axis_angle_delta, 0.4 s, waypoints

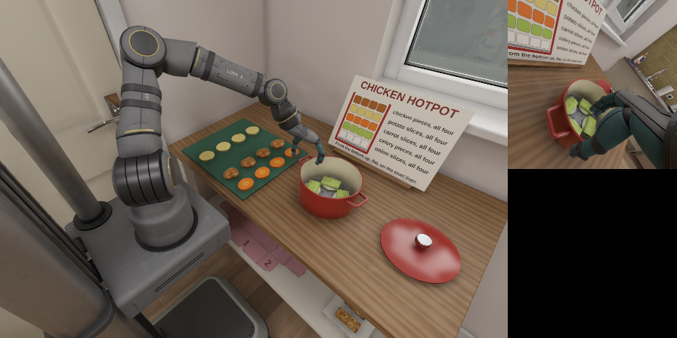R 479 -92 130, 0 0 -100, 32 -95 0, 62, tips 12 2 105, 18 77 106, 4 77 105. Base. Camera -33 -431 625, 49 56 -67, 72 -69 -4

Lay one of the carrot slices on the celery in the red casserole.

position: -5.5 13.5 -7.0; rotation: -0.17 0.08 0.98 1.3; gripper: 6.2; thumb: 0.0 0.0 0.0; index: 0.0 0.0 0.0; middle: 0.0 0.0 0.0
base: 0.0 0.0 0.0
